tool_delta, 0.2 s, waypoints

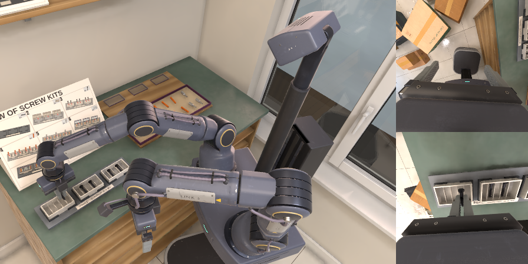R -358 1058 662, 0 100 1, 70 -1 71, 7. L -46 816 427, 0 100 0, -35 0 94, 110. Base. Camera 1135, 9 71 70, 99 -13 0

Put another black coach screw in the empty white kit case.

R497497508500500500498 L500501500 B500500501
